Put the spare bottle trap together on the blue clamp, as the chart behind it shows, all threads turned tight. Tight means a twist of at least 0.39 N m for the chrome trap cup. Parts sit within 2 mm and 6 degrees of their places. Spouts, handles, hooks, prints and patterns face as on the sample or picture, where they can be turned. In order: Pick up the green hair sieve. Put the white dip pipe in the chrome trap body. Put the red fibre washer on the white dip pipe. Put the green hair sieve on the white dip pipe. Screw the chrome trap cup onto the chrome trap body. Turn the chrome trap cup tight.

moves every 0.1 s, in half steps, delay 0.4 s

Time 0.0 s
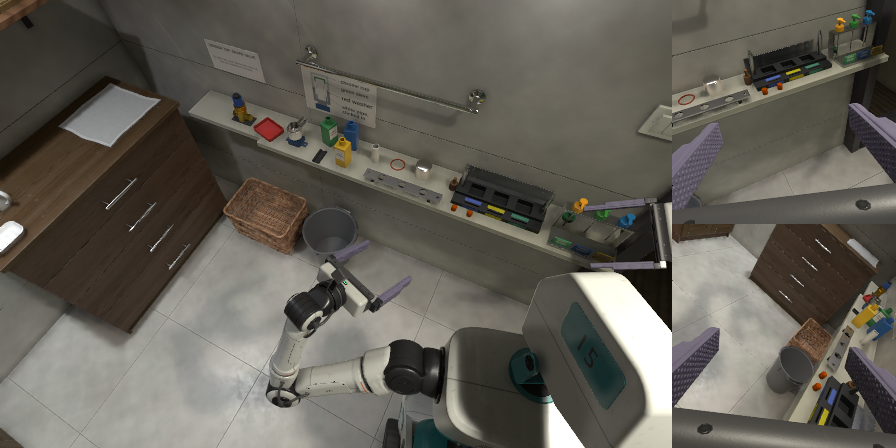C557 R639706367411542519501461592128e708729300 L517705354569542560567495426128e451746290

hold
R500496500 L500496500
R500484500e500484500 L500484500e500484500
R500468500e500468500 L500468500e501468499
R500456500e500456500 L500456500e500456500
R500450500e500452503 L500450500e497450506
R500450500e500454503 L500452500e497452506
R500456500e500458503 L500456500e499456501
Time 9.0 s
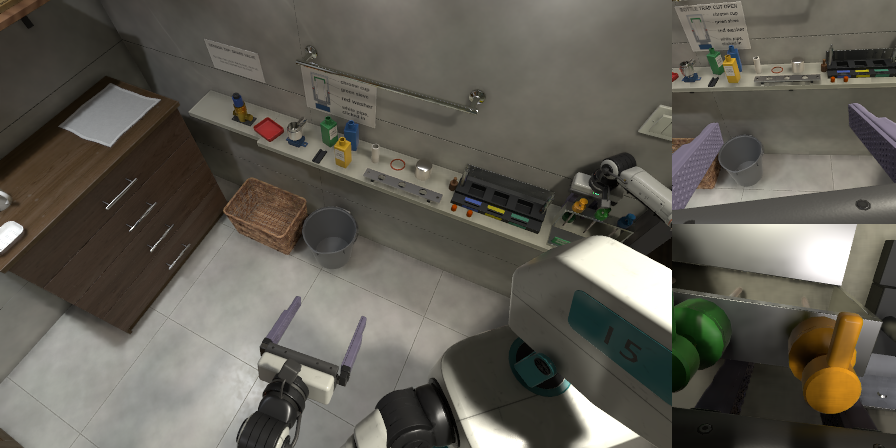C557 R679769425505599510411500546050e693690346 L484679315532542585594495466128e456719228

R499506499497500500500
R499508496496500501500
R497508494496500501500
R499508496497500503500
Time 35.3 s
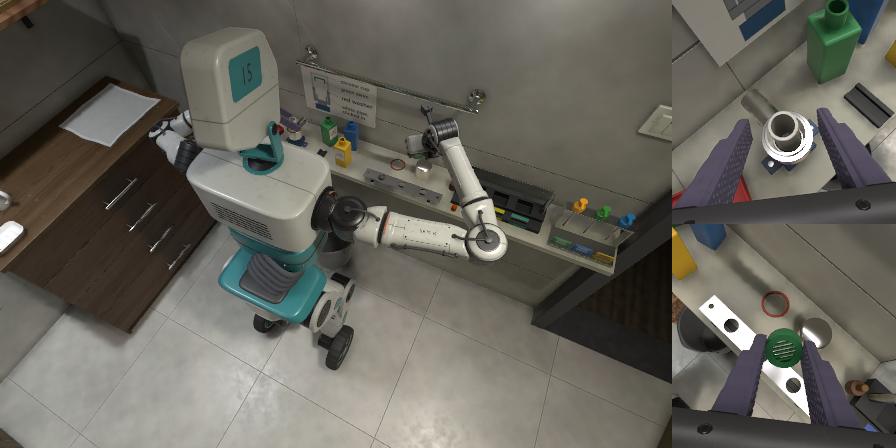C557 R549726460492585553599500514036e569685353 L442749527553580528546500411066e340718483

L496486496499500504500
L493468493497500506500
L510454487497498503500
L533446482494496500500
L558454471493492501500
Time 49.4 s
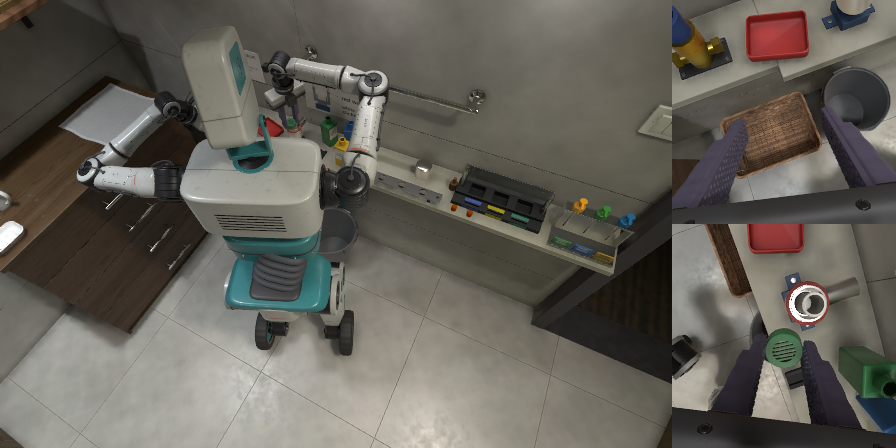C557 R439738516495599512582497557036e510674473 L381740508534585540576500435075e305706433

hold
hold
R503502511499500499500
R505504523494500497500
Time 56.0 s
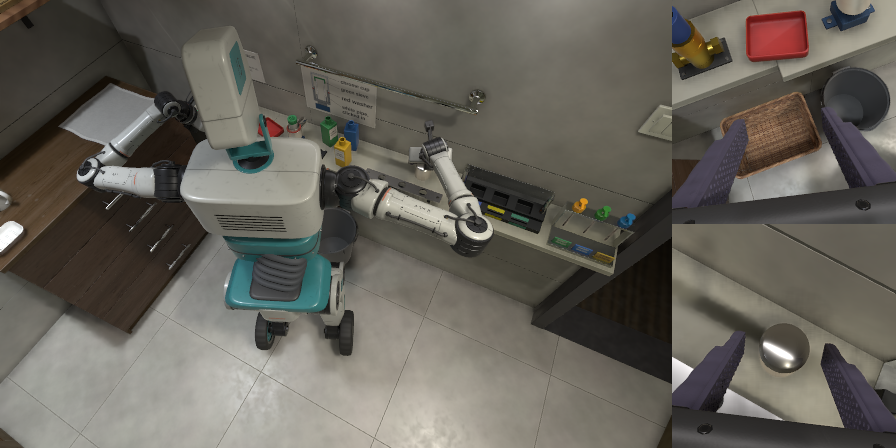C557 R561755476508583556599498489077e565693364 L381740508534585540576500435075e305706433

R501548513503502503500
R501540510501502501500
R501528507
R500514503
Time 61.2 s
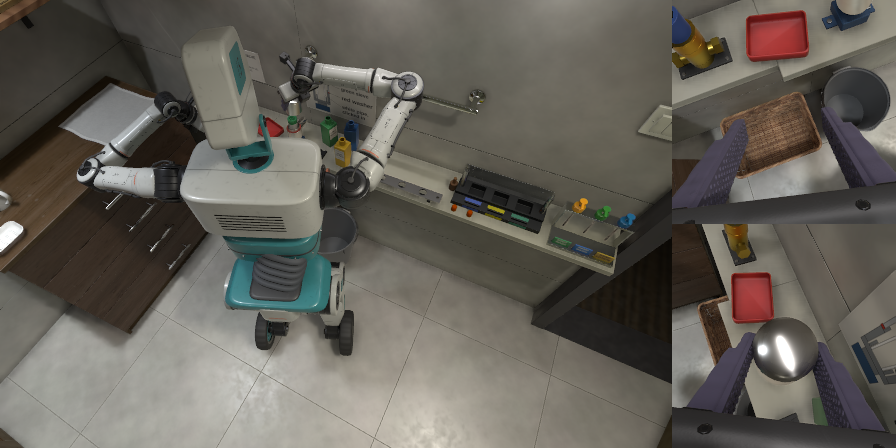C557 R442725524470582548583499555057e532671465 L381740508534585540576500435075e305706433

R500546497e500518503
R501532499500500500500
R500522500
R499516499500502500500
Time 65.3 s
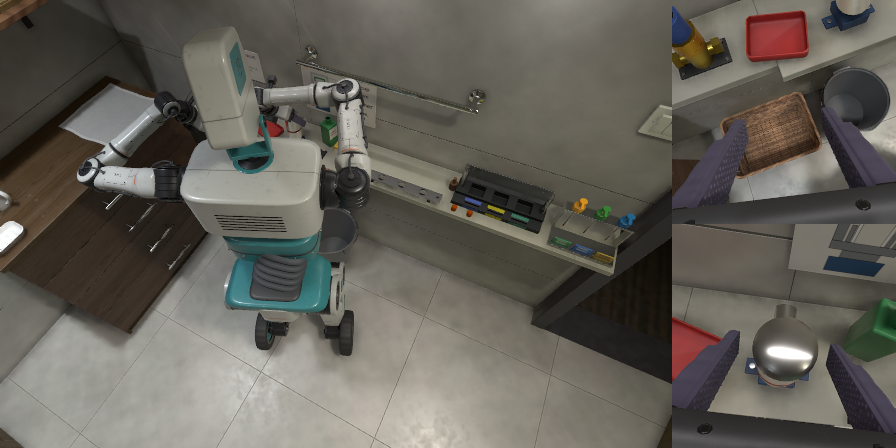C557 R441747528527582550590498456088e495681476 L381740508534585540576500435075e305706433

R497514497441420502500
R499512496446418508500
R499510496455414511500
R497506497470408507500
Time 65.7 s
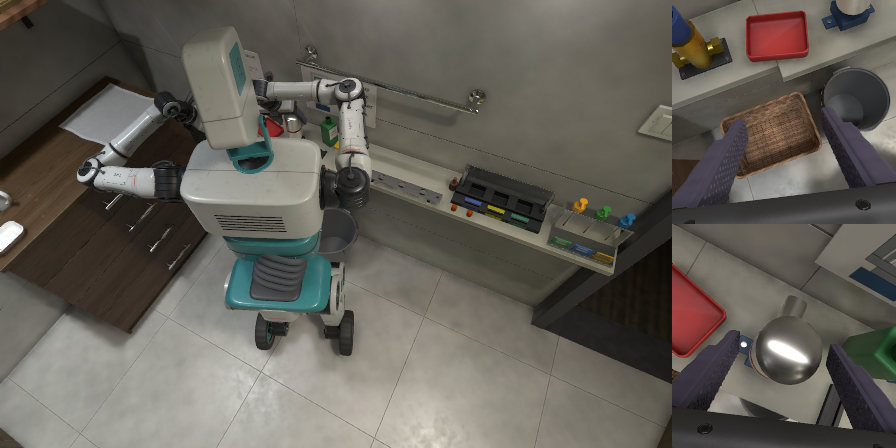C557 R441750527517594530598481505088e498681476 L381740508534585540576500435075e305706433

R499504499486402503500
R499500499496400501500
R500500500500400500500
R501500501501400499500
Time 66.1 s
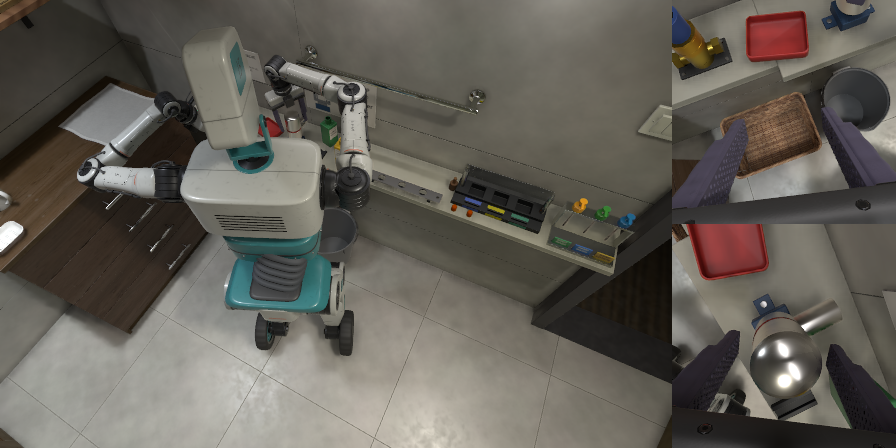C557 R441752527501600503580497560088e497685476 L381740508534585540576500435075e305706433

R500502500500400500500
R500500500500400500500
R501500501500400500500
R500500500500402500500
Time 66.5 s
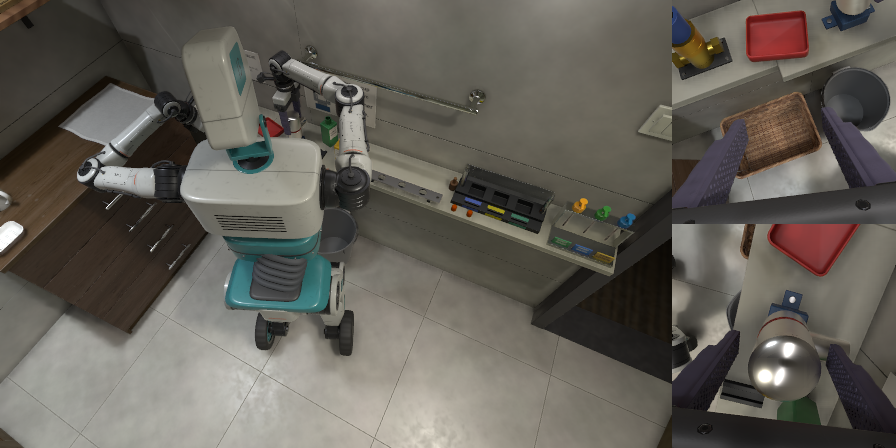C557 R441752527500600500516500599088e497686476 L381740508534585540576500435075e305706433

R500500500500402500500
R500500500500400500500
R500500500500400500500
R500500500500402500500
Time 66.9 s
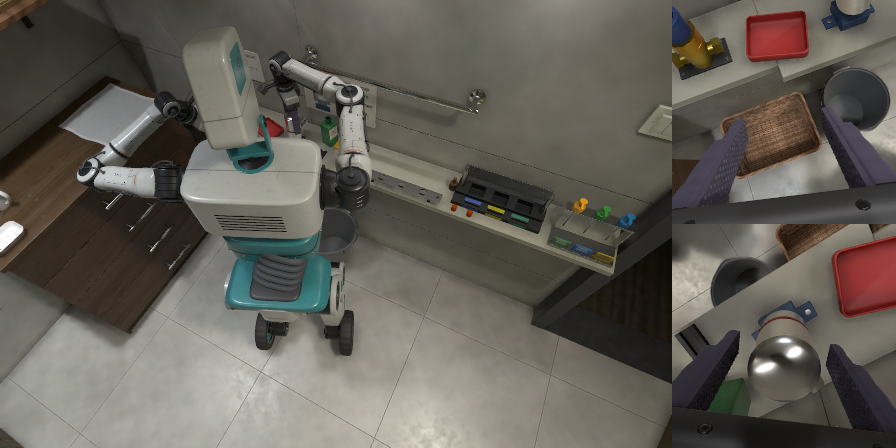C557 R441752527500600500436500577088e497686476 L381740508534585540576500435075e305706433

R500500500500402500500
R500500500500402500500
R500500500500406500500
R500500500500424500500
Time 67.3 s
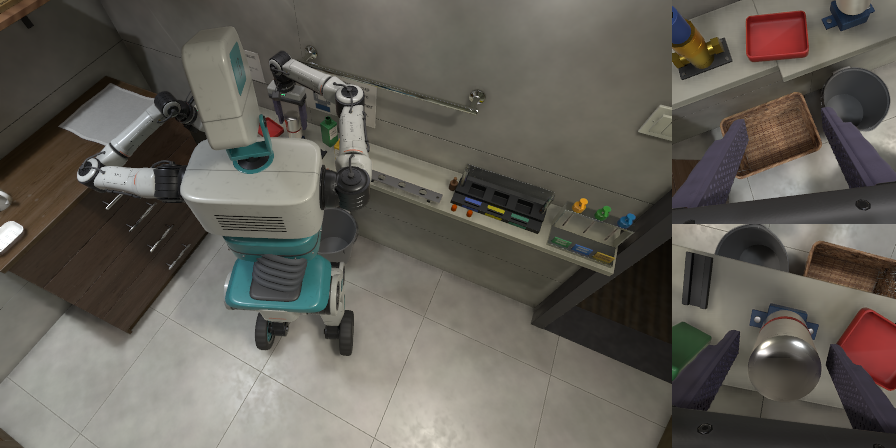C557 R441752527500600500402500521088e497686476 L381740508534585540576500435075e305706433

R500500500500448500500
R500500500500470500500
hold
hold
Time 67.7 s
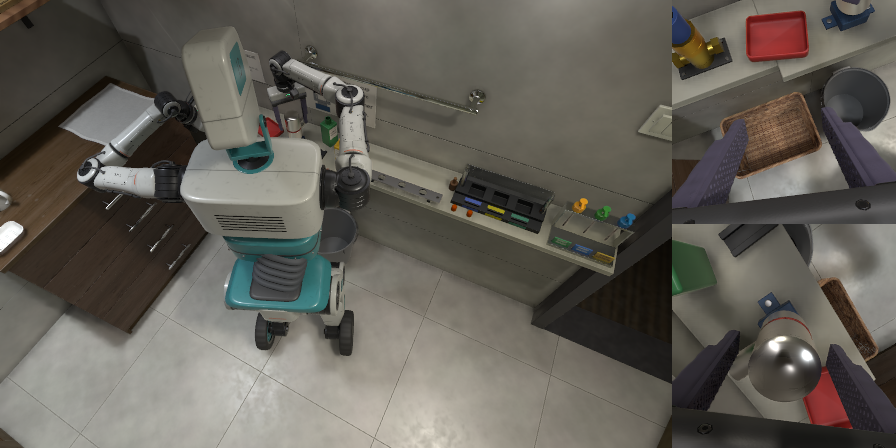C557 R441752527500600500412500452088e497686476 L381740508534585540576500435075e305706433

R500500500500500500464
hold
hold
hold
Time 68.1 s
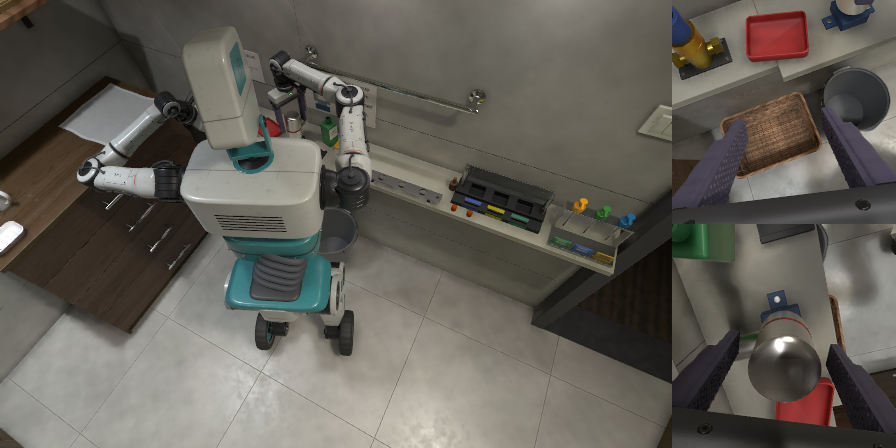C557 R441752527500600500423499436088e497686476 L381740508534585540576500435075e305706433

hold
hold
R501500501501500499494
R500500500501518499500
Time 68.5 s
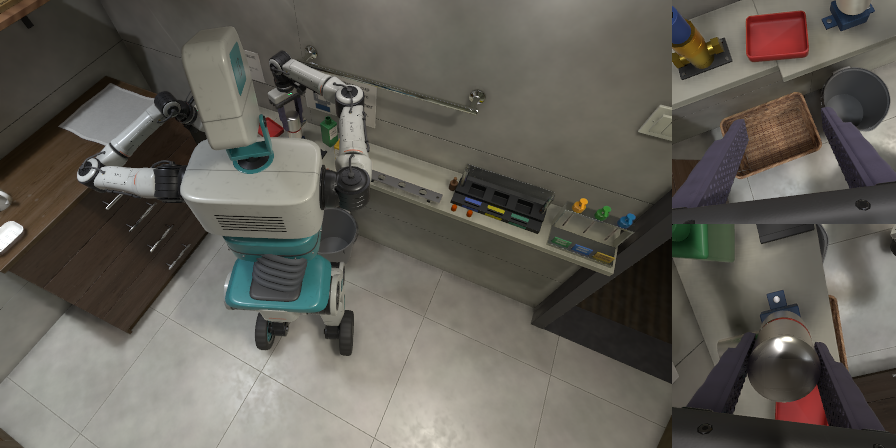C557 R441752526500600500423499436058e497686476 L381740508534585540576500435075e305706433

R500500500500544500500
R500500500500570500500
R501500501500592500500
R503500500499604499500
R503500500499608499500
R501500499499610499500
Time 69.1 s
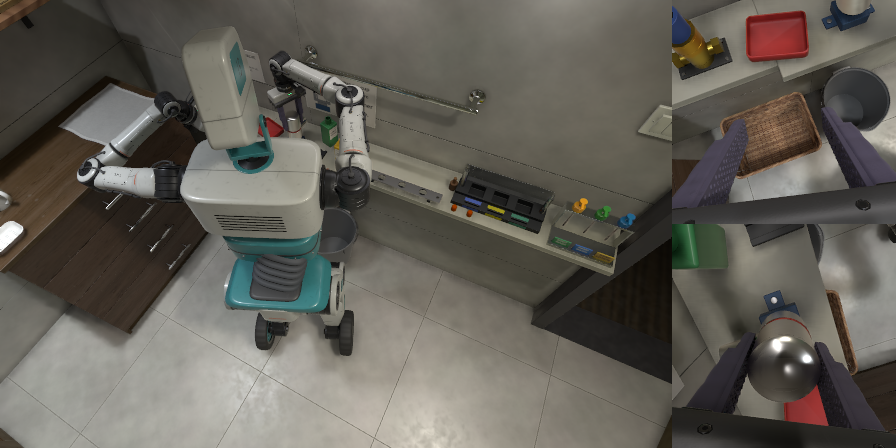C557 R441752526500600500407499462058e497686476 L381740508534585540576500435075e305706433

R501500499499610499500
R501500499499608499500
R501500499499608499500
R501500499497608500500
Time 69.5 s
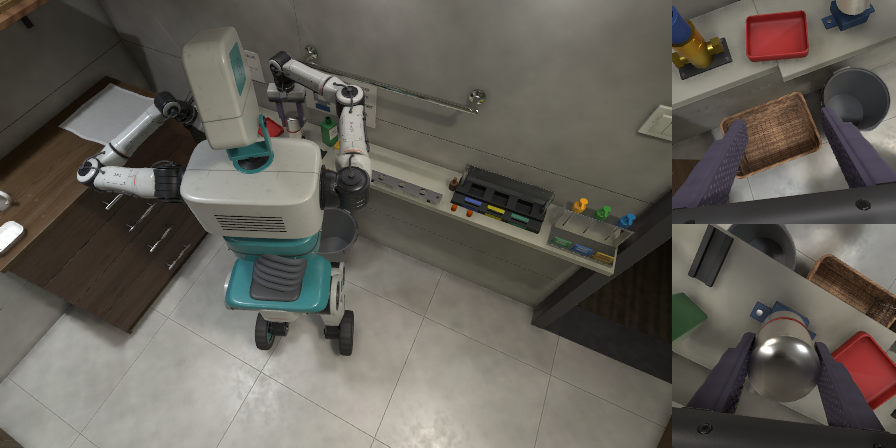C557 R441752526499600500405500531058e497686476 L381740508534585540576500435075e305706433

R501500499497608500500
R501500499497610500500
R501500499497610500500
R501500499497608500500
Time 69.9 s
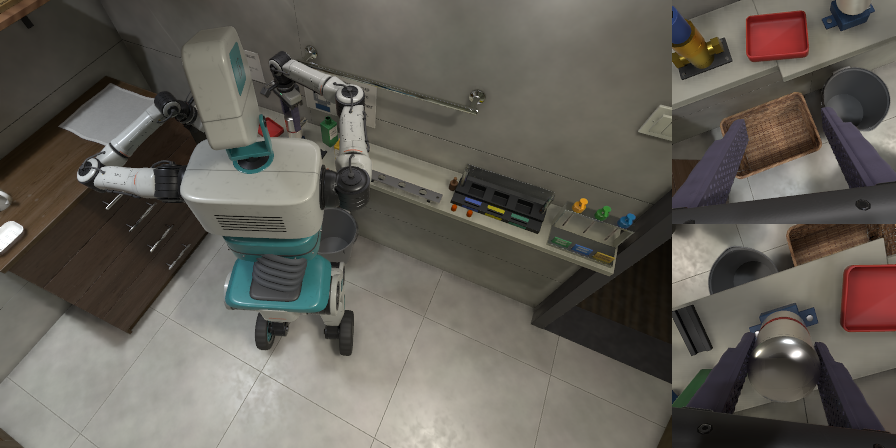C557 R441752527500600500468500595058e497686476 L381740508534585540576500435075e305706433

R501500499497608500500
R501500499499608501500
R501500499499608501500
R501500499499610501500
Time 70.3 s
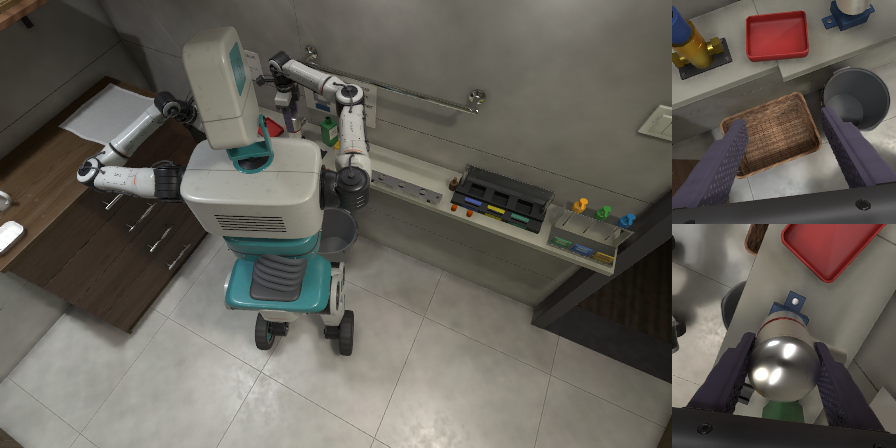C557 R441752527500600500549500587058e497686476 L381740508534585540576500435075e305706433

R501500499499610501500
R501500499499608501500
R501500499499608501500
R500500500499610501500
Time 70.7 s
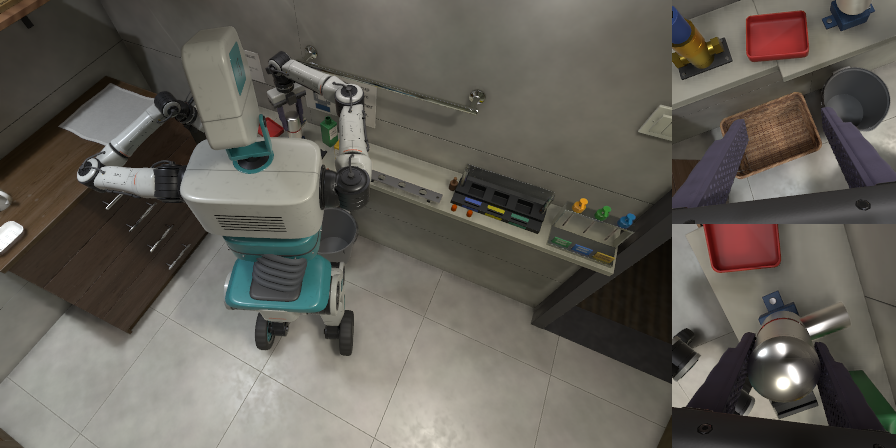C557 R441752527500600500594500533058e497686476 L381740508534585540576500435075e305706433

R500500500500610503500
R500500500500608503500
R500500500501608501500
R500500500501608501500
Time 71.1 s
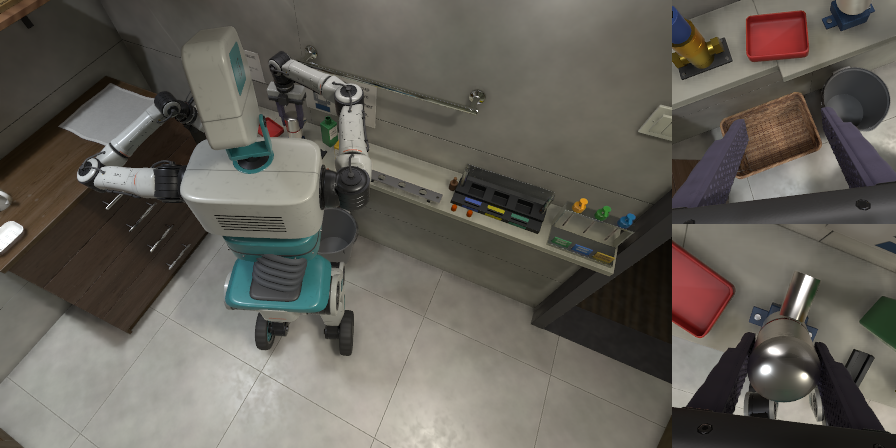C557 R441752527500600500588500453058e496685476 L381740508534585540576500435075e305706433

R500500500500608500500
R500500500500598500500
R500500500500578500500
R500500500500550500500
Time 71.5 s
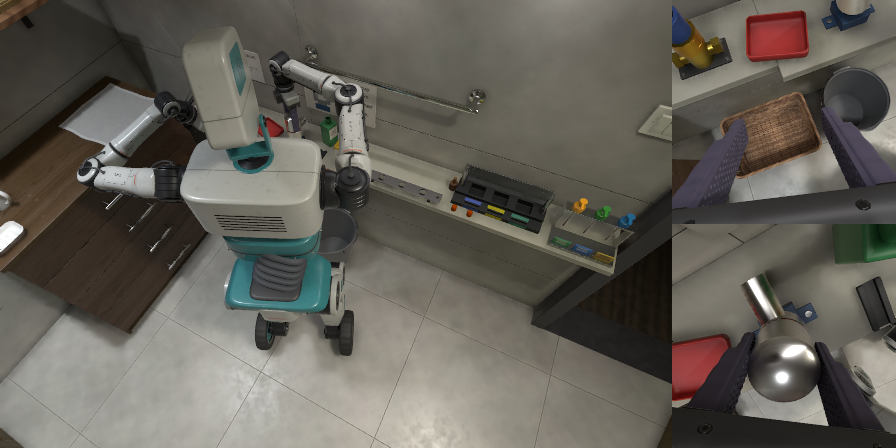C557 R441753527500600500525500403058e496685476 L381740508534585540576500435075e305706433

hold
R500500500500504500500
hold
R500500500500500500511
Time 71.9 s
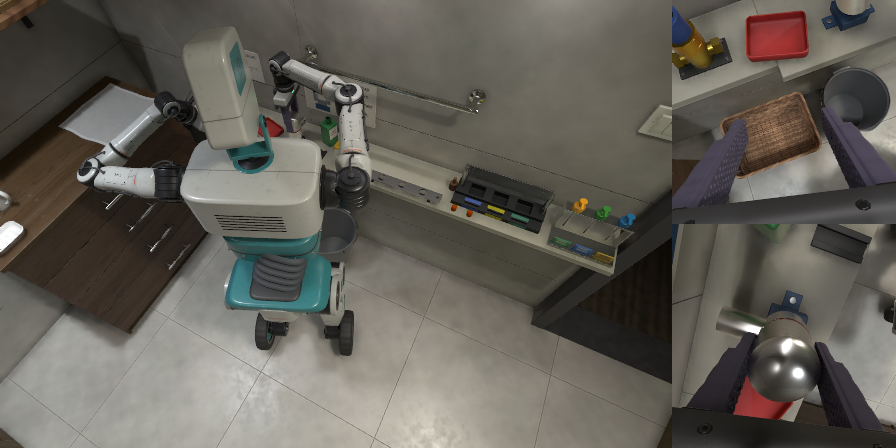C557 R441753526500600500458500409058e496685476 L381740508534585540576500435075e305706433

hold
hold
hold
hold
R500500500500484500500
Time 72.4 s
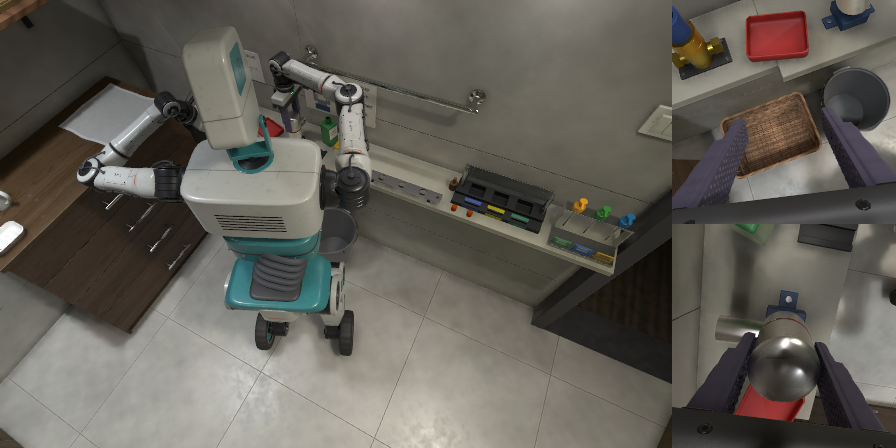C557 R441753526500600500456500410060e496685476 L381740508534585540576500435075e305706433

R500500500500458500500
R500500500500430500500
R500500500500406500500
R500500500500396500500
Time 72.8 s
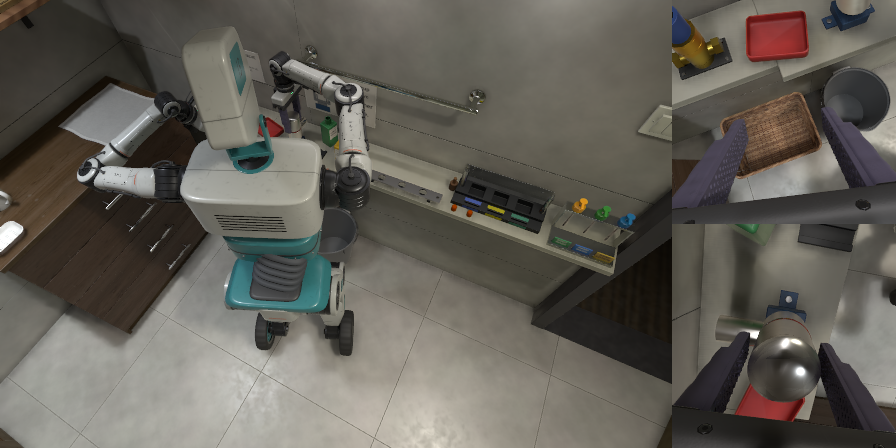C557 R441753527500600500464500407069e496685476 L381740508534585540576500435075e305706433

R500500500500392500500
R500500500500392500500
R500500500500392500500
R500500500500392500500
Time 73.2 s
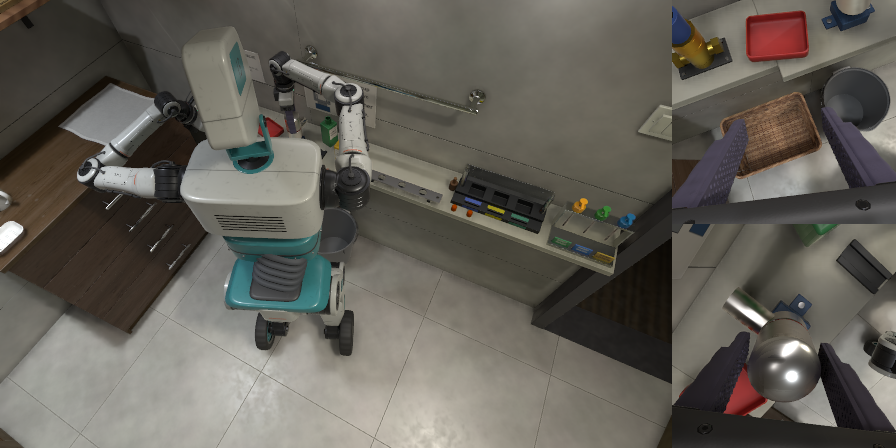C557 R441753527500600500534500406069e496685476 L381740508534585540576500435075e305706433

R500500500500392500500
R500498500500390500500
R500498500500390500500
R500500500500392500500
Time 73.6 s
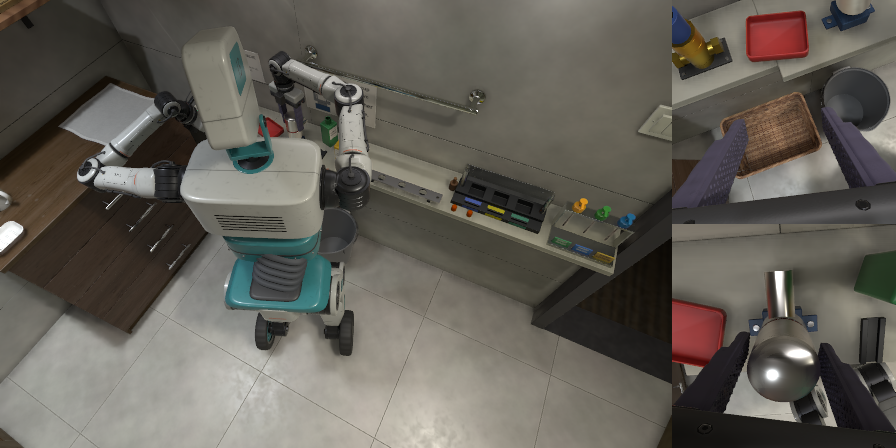C557 R441753526500600500588499452069e496685476 L381740508534585540576500435075e305706433

R500500500499392501500
R500500500499392501500
R500500500500392500500
R500500500500392500500
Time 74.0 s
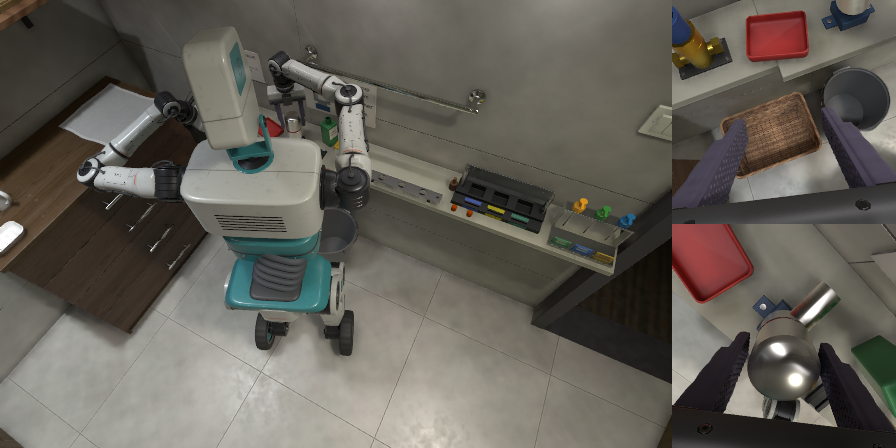C557 R441752526501600500594499533069e496686476 L381740508534585540576500435075e305706433

R500500500500392500500
R500500500500392500500
R500500500500392500500
R500500500500392500500
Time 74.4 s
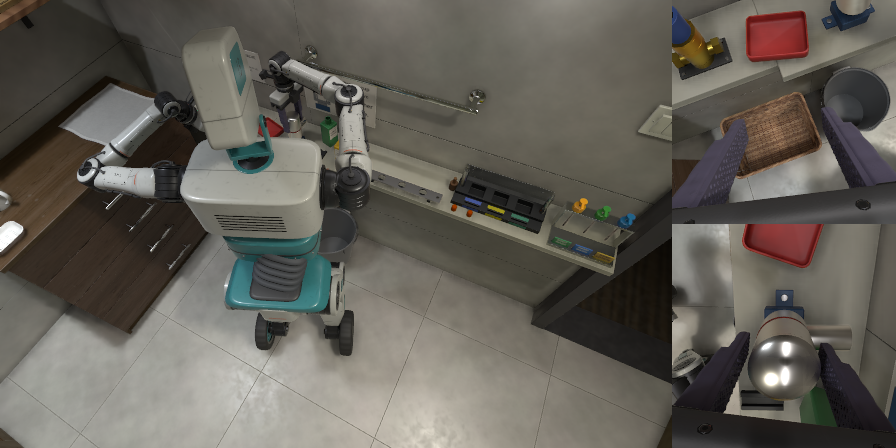C557 R441752526500600500540500592069e496686476 L381740508534585540576500435075e305706433

R500500500500392500500
R500500500500392500500
R500500500500392500500
R500500500500390500500
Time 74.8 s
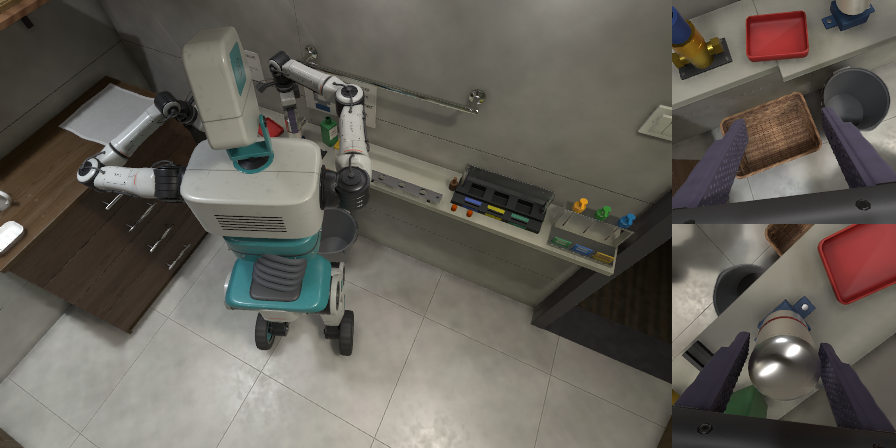C557 R441752526500600501450500587069e497686476 L381740508534585540576500435075e305706433

R500500500500390500500
R500500500499392499500
R500500500499392499500
R499500499500404500500
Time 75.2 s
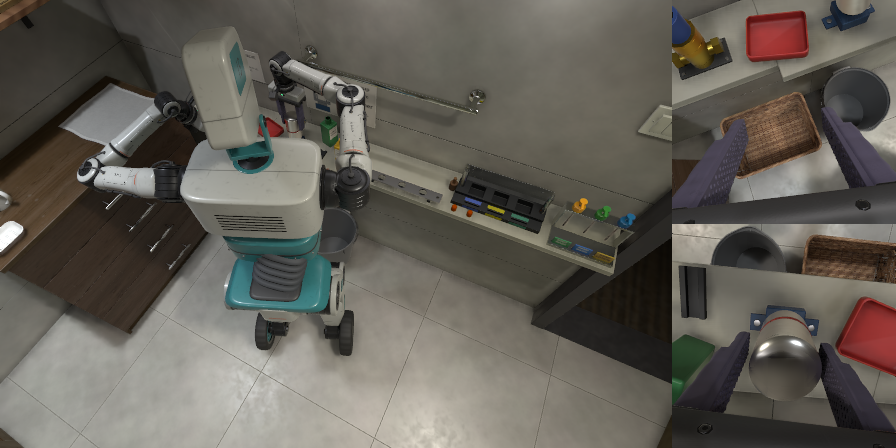C557 R441752526500600501405499532069e497686476 L381740508534585540576500435075e305706433

R500498500500424500500
R501498501500452500500
R500500500500480500500
hold
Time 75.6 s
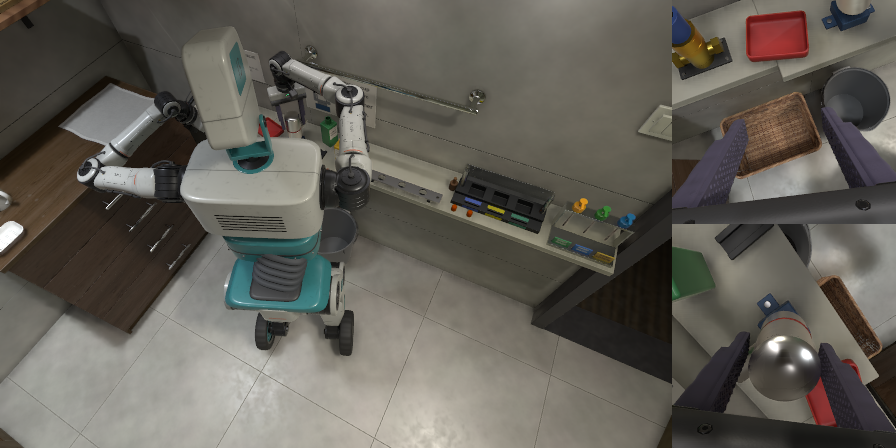C557 R441752526500600500414500449069e497686476 L381740508534585540576500435075e305706433

R500500500
R500500500500500500482
hold
hold
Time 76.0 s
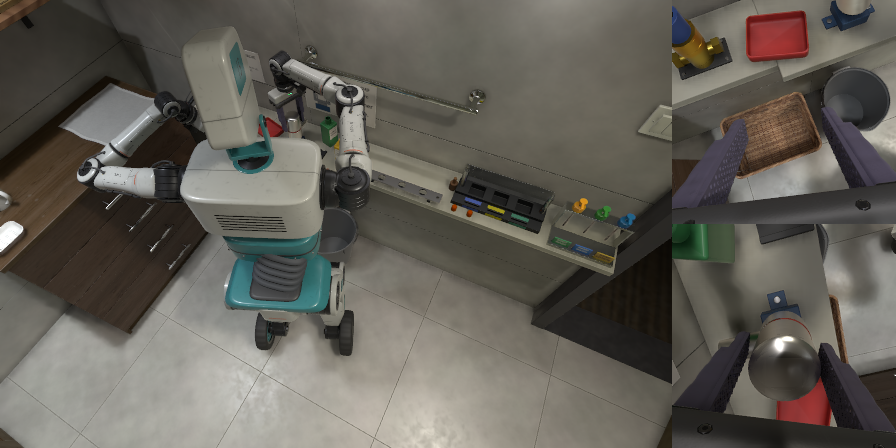C557 R441752526500600500423500436069e497686476 L381740508534585540576500435075e305706433

hold
hold
R500500500500514500492
R501500501500536500500
R501500501500562500500
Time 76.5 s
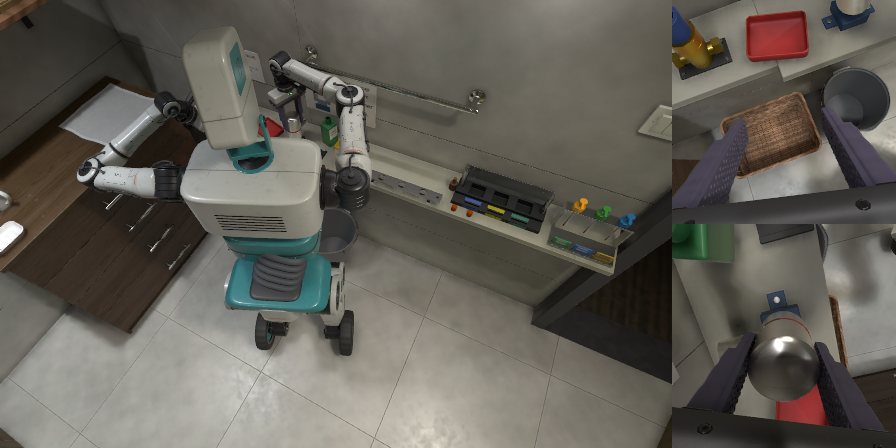C557 R441752526500600500423500436057e497686476 L381740508534585540576500435075e305706433

R501500501500586500500
R501500501500600500500
R501500501500604500500
R501500501499604499500
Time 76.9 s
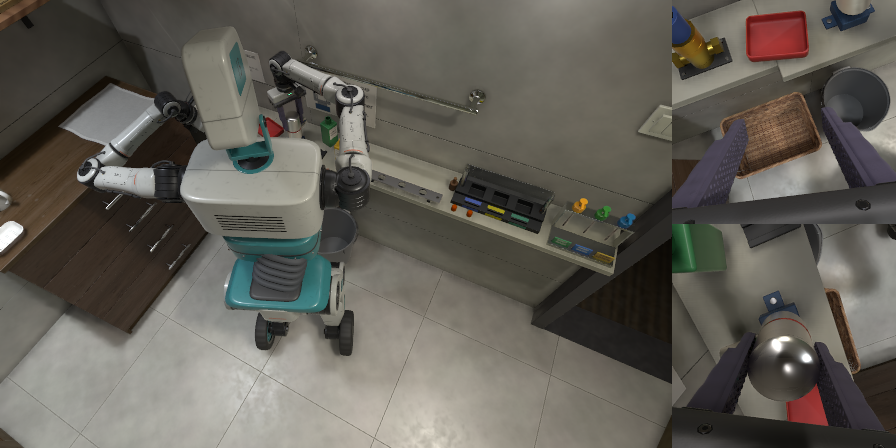C557 R441752526500600500409500458057e497686476 L381740508534585540576500435075e305706433

R501500501499604499500
R501500501499604499500
R503500500499604499500
R503500500499602499500
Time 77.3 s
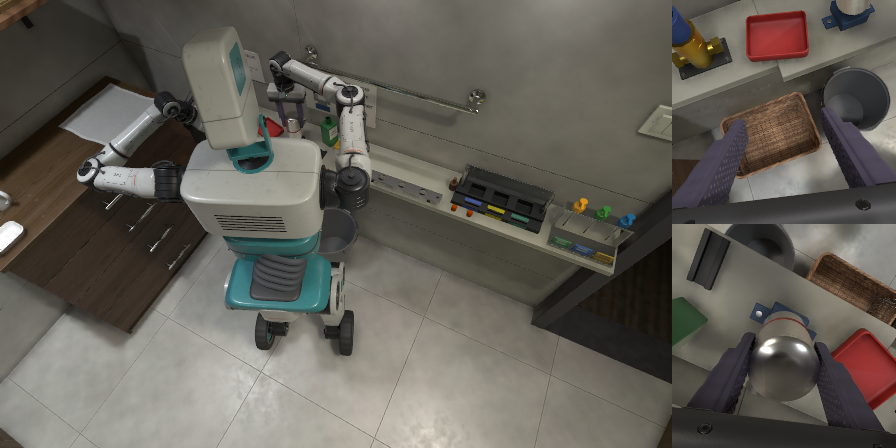C557 R441752526500600500410500543057e497686476 L381740508534585540576500435075e305706433

R503500500499602499500
R503500500497604500500
R503500500497604500500
R503500500497604500500
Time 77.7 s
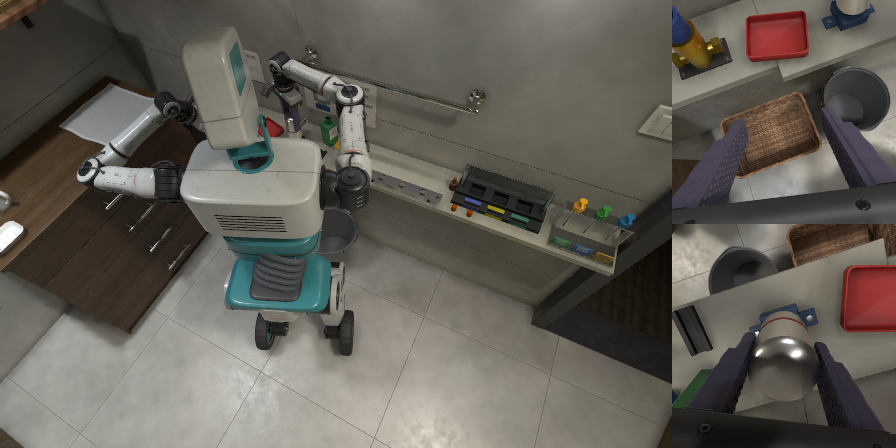C557 R441752526500600500458500591057e497686476 L381740508534585540576500435075e305706433

R501500499497604500500
R501500499499604501500
R501500499499604501500
R501500499499604501500
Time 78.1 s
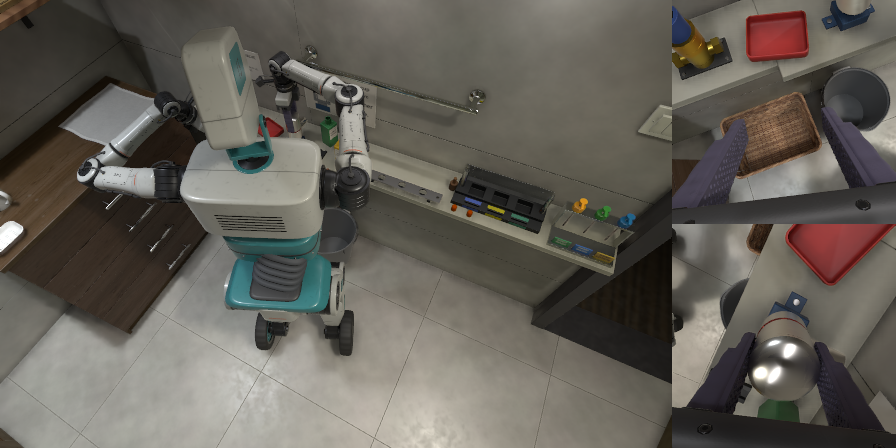C557 R441752527500600500544500590057e497686476 L381740508534585540576500435075e305706433

R501500499499604501500
R501500499499604501500
R501500499499604501500
R501500499499604501500
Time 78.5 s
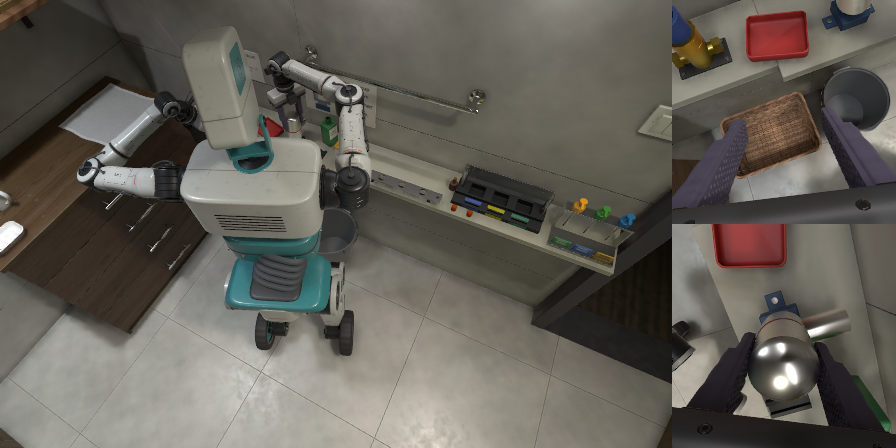C557 R441752527500600500595500532057e496686476 L381740508534585540576500435075e305706433

R501500499500604503500
R500500497500604503500
R499500499500604503500
R499500499501602501500
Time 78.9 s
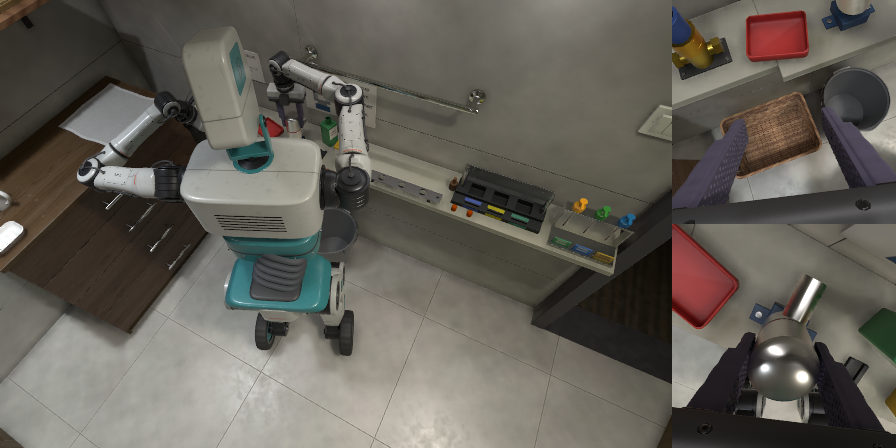C557 R441752527500600500589500455057e496685476 L381740508534585540576500435075e305706433

R500500500501602501500
R500500500501590501500
R500500500501570501500
R500500500501556501500
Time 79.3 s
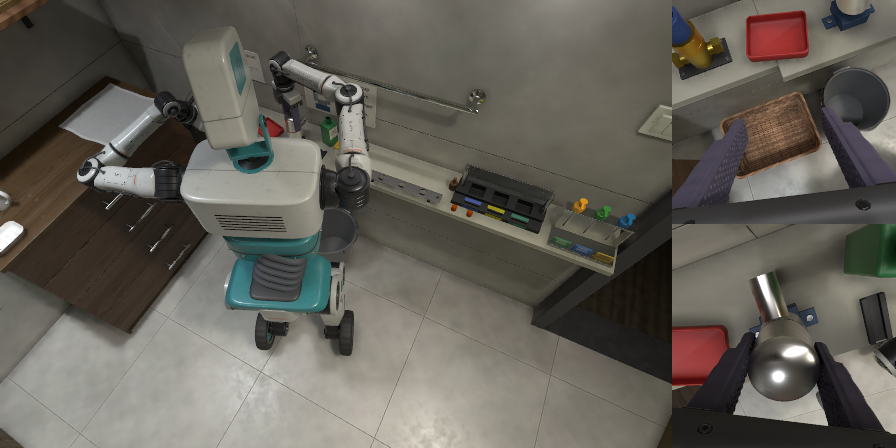C557 R441753527500600500540500409057e496685476 L381740508534585540576500435075e305706433

R500500500500552500500
R500500500500540500500
R500500500500524500500
hold
